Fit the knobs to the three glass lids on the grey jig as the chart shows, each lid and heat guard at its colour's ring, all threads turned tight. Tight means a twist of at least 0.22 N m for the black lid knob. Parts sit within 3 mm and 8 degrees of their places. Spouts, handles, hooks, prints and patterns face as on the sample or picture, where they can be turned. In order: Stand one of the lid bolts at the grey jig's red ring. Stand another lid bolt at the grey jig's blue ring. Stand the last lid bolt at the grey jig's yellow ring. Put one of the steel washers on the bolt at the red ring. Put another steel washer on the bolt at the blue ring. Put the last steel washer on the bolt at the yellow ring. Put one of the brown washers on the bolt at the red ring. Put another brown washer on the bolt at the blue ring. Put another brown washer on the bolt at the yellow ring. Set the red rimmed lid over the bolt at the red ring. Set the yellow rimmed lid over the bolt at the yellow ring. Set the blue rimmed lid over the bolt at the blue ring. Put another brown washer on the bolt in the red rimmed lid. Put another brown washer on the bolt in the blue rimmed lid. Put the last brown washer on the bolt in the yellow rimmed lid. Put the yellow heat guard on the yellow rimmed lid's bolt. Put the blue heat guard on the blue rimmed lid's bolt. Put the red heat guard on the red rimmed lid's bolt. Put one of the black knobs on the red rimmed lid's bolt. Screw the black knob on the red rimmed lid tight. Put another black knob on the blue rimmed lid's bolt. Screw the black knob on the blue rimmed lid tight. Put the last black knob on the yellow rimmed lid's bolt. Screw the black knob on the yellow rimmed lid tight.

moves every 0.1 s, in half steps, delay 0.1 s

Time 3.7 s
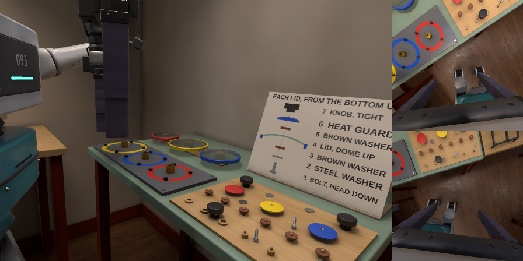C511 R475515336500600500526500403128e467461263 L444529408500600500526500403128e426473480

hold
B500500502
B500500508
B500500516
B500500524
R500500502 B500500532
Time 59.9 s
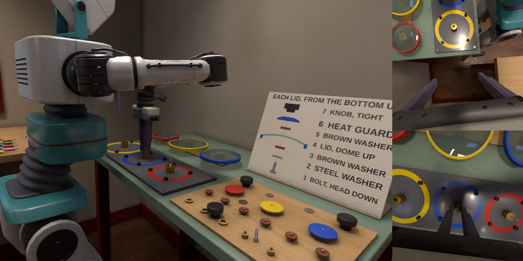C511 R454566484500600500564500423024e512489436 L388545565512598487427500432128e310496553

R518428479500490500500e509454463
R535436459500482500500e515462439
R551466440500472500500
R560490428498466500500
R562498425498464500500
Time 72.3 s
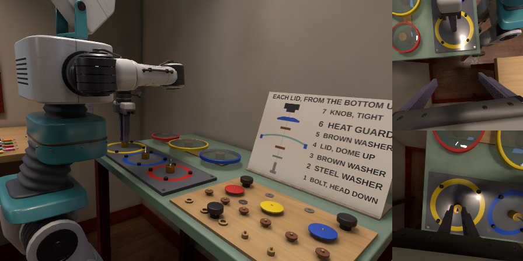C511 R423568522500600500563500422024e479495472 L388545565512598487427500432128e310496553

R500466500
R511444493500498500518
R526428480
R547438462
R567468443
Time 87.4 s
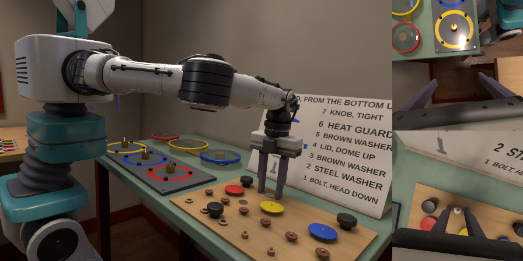C511 R556576416500600500574500433042e505500361 L388545565512598487427500432128e310495553

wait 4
R500502500500500500495
hold
hold
R500490500
R500472500
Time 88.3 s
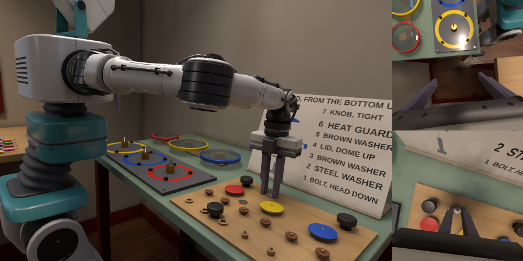C511 R556576416500600500574500433023e505500361 L388545565512598487427500432128e310495553

R500444500
R498422502
R485412509
R470416520
R447442538500498502500
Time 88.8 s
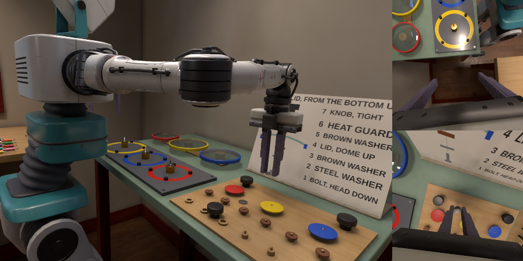C511 R554558417500600501574500433023e505498360 L388545565512599487427500432128e310495553

R426472552500496502500
R417492558500494502500
R415500560
R415504560500496502500e511496517 Le500500500
R415504558500496502500
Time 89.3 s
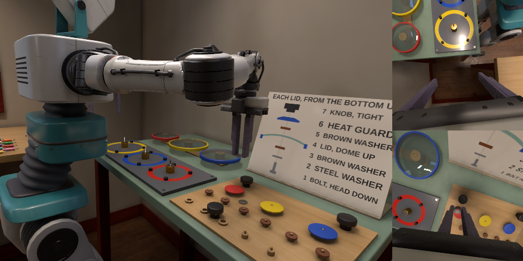C511 R533552431500600500576500436023e506497362 L388545565512599487427500432128e310495553

R415502560500496502500
R413502559500496502500
R413502559502496500500
R415502560502496500500
R415502560502494502500e527496564
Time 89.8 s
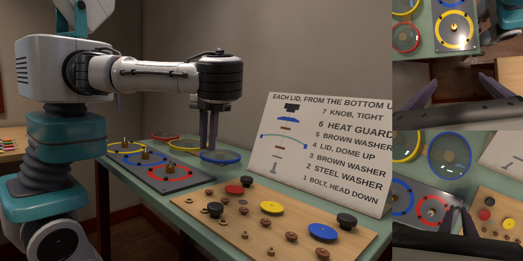C511 R507552449501600500579499439023e513497375 L388545565512599487427500432128e310495553

R415502560
R415500558500496502500
R415500558500496502500
R417502560502496500500
R415502560502496500500
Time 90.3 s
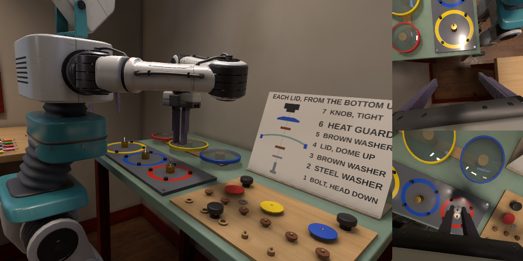C511 R486553464500600500581500442023e518497394 L388545565512599487427500432128e310495553

R415502558500496502500e500496606
R415502558500496502500e490492606
R415500558502494502500e480490605
R419500556e472492600
R436502545500496500500e476498578
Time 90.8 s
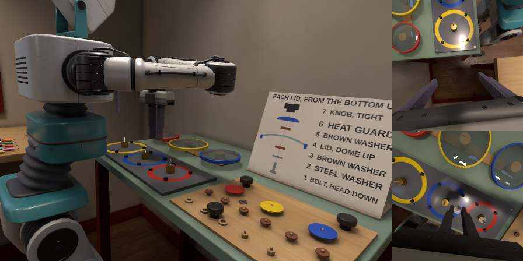C511 R461553481500600500584500446023e515495429 L388545565512599487427500432128e310495553

R457500533
R479500516
R494500504502500502500
hold
hold
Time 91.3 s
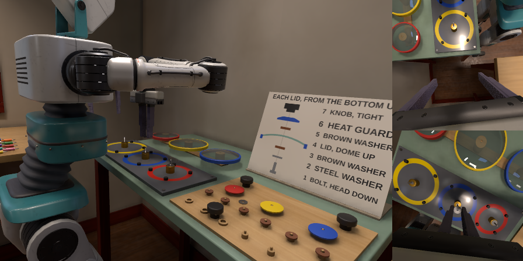C511 R455553485499600500585501447023e512495436 L388545565512599487427500432128e310495553

R498516498
R496534496
R496542496
R498540496
R500528498
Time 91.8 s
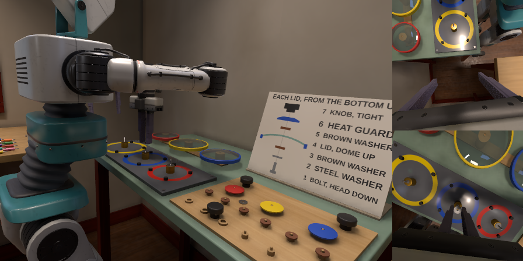C511 R454560484499600500585501447023e512498436 L388545565512598487427500432128e310495553

R500518500
R500518500
R500524500
R500526500
R500520502
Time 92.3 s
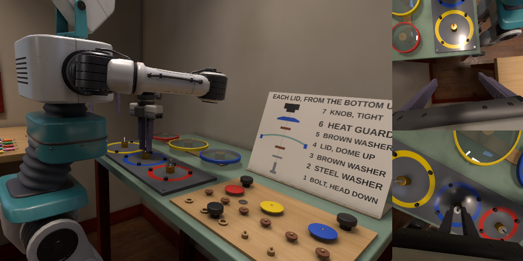C511 R454567484499600500585501447023e512502436 L388545565512598487427500432128e310495553

R500510500
R500504500
hold
hold
R500500500500500500513
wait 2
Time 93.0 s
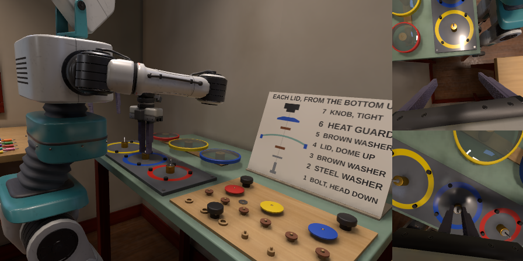C511 R454569484499600500585501447024e512504436 L388545565512598487427500432128e310495553

hold
R500492500
R500470500
R504448494500500500506
R517428483
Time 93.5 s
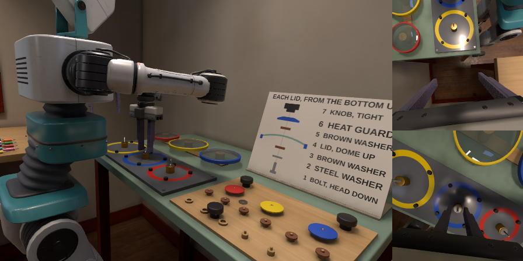C511 R454564484499600500585501447042e512501435 L388545565512598487427500432128e310495553

R535430465500498500500
R557458442500496500500
R574486427500494500500
R578498422498494500500
R576500422498496500500e508498372
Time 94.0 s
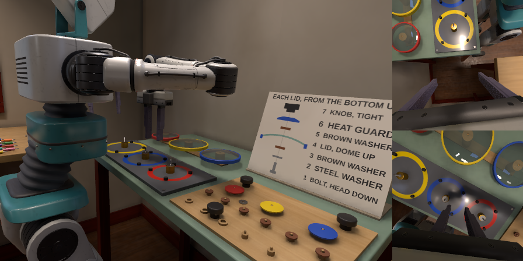C511 R466553473499600501586501449042e518496418 L388545565512598487427500432128e310495553

R576500422498496500500
R576500422498496498500
R578502422498496498500
R578502422498494500500
R578500422500494500500
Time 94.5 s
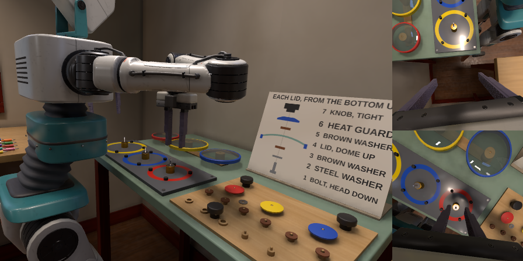C511 R489553449499600500588501453042e513497375 L388545565512598487427500432128e310495553

R576500422500496498500
R576500424498496498500
R578500424498494498500
R578500422498494500500
R578500422498496500500
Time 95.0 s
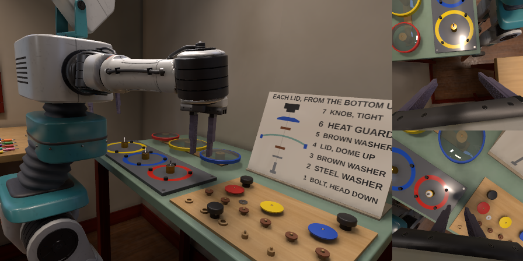C511 R509553430499600501590501457042e501496356 L388545565512598487427500432128e310495553

R578500424498496498500
R576502424500494498500
R576504426500494498500
R565518435498496498500
R539546461
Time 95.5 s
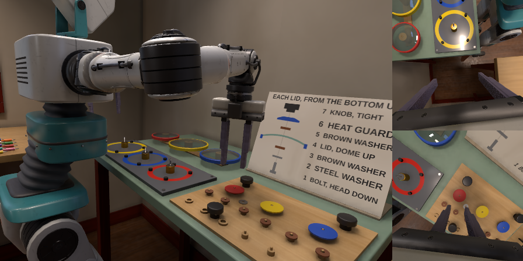C511 R530553409499600501592501461042e491494345 L388545565512598487427500432128e310495553

R515558485e498506494
R502544496
R500522500
hold
hold
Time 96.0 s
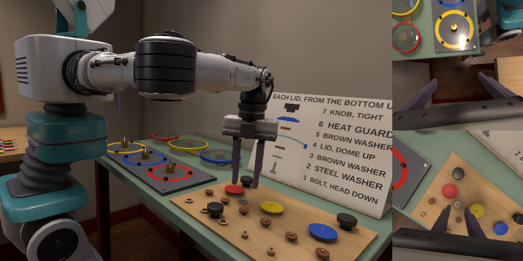C511 R535564403500600500592500462042e489495344 L388545565512598487427500432128e310495553

hold
R500516502
R500532502
R500544500
R500548500
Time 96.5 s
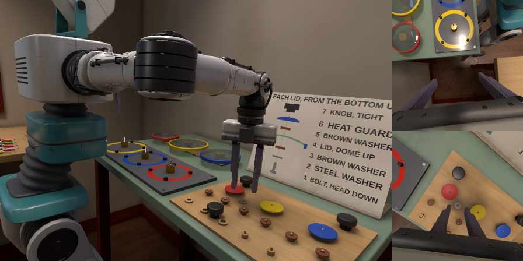C511 R535567403500600500592500462042e490495344 L388545565512598487427500432128e310495553

R500538502
R500524500
R500512500
hold
hold
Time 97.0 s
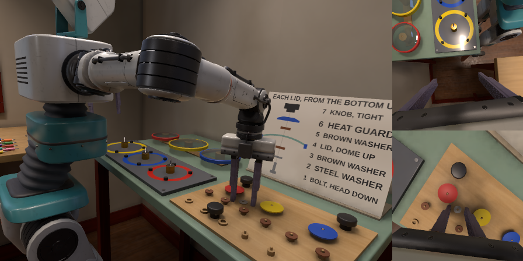C511 R535576403500600500592500462042e490495345 L388545565512598487427500432128e310495553

R500502500500500500478
hold
hold
hold
hold
hold
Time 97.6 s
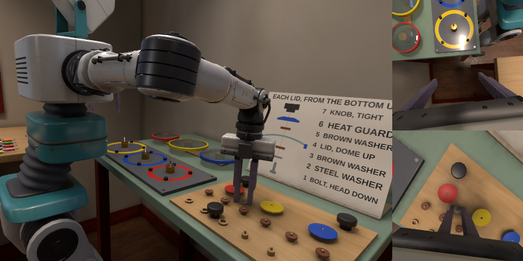C511 R535576403500600500592500462023e490495345 L388545565512598487427500432128e310495553

hold
R500504500500500502496
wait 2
R500490500
R500472500
R500442500
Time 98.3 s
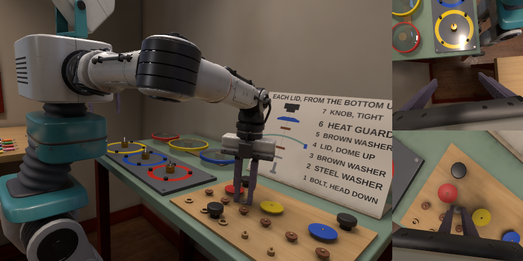C511 R535575403499600500592501462023e490495345 L388545565512598487427500432128e310495553

R496418502
R485408515500500500500
R471416532
R452446552500502500500
R434476569
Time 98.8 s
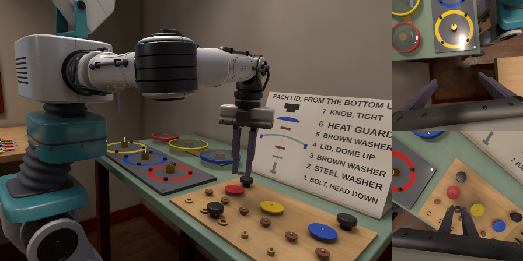C511 R532555407500600500592500462023e490495344 L388545565512599487427500432128e310495553

R428494577500502502500
R428502581500504502500
R428504581500504502500
R428502579e548502558 Le498500500
R428502579502504502500
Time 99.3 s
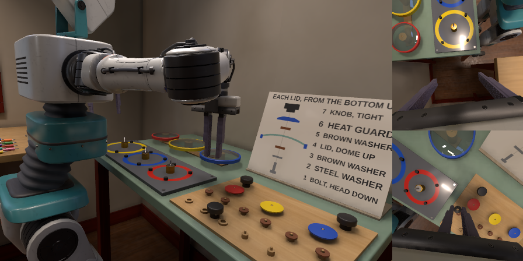C511 R511552429500600499591500459023e503496358 L388545565512599487427500432128e310495553

R428500579
R426502578502504502500
R428500579
R428500579500504500500
R428502579500504500500
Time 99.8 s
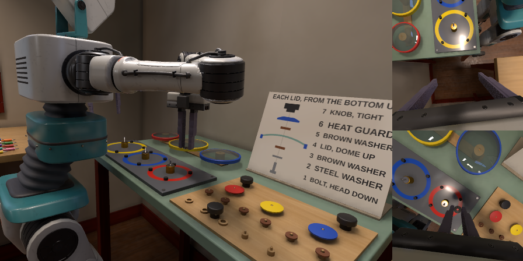C511 R493552449500600500590500456023e514497378 L388545565512599487427500432128e310495553

R428502579502504502500
R428500579e509494617
R428500579502504500500e497490620
R428502579e489494619
R428502579502502500500e477496617
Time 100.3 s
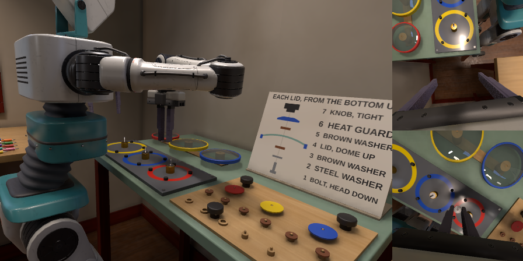C511 R471553472500600500588500453023e517496419 L388545565512599487427500432128e310495553

R428502579502504502500e470492608
R428500579e460496605
R428500579502502500500e454496599
R428502579502504500500
R428500579
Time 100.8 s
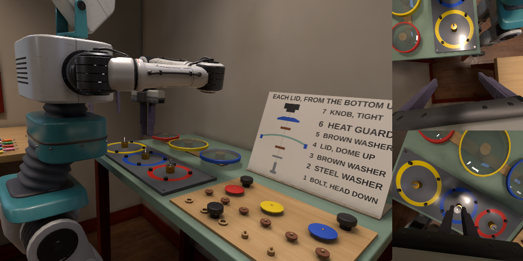C511 R453553492500600499587500451023e509495443 L388545565512599487427500432128e310496553

R428500579502502500500
R428502579502504500500
R430502577
R434500573502502502500
R445500560
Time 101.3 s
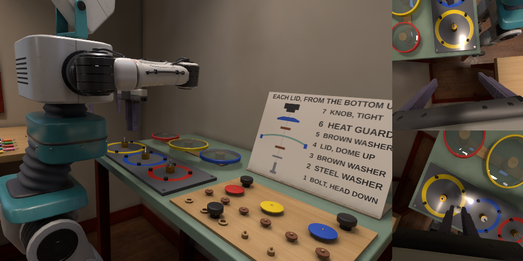C511 R431553515500600499585499448023e485494468 L388545565512599487427500432128e310496553

R463500543502502500500
R482500525
hold
hold
hold
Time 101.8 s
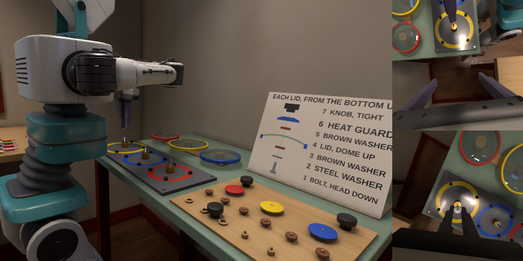C511 R424553523500600500584500446023e479493472 L388545565512599487427500432128e310496553

hold
hold
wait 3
R498516498
R496534494
R496542494e504514498
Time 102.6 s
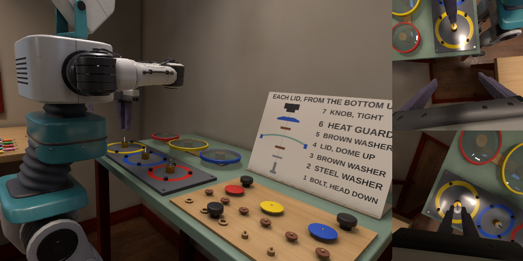C511 R424556523500600500585500447023e479494472 L388545565512598487427500432128e310496553

R498540496
R498528498
R500518500
R502520502
R500526500
